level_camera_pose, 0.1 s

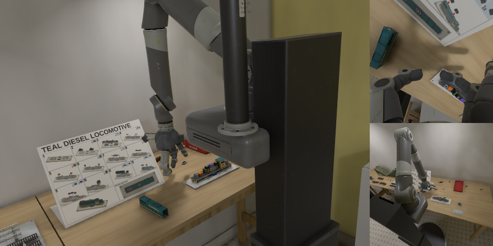R -101 508 1056, 1 100 2, 24 -2 97, 37, tips 0 -31 158, 30 124 157, 0 29 160, -30 124 157. Base. Camera 596, -3 29 96, 100 9 0
R475627514501600502524498597037t500500500i500500500m500500500r500500500 B500500500

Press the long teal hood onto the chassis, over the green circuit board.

R466628501500600501544499590037
